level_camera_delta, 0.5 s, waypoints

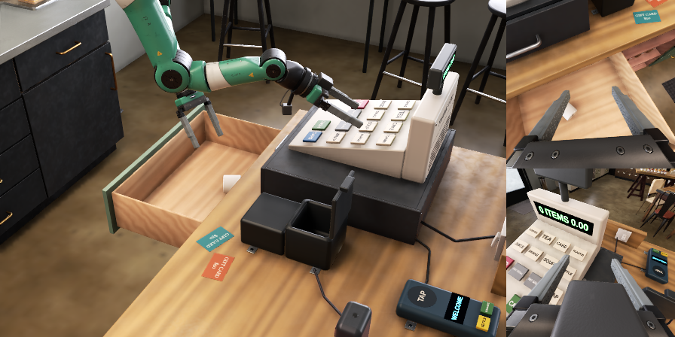R 249 788 1335, 84 54 -2, -3 0 -100, 80. L -139 991 1542, 40 82 -41, -72 0 -70, 80. Base. Camera 1270, 0 58 81, 100 1 0

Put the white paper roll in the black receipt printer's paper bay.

R500500500500500500500 L500500500501501499500 B528536408
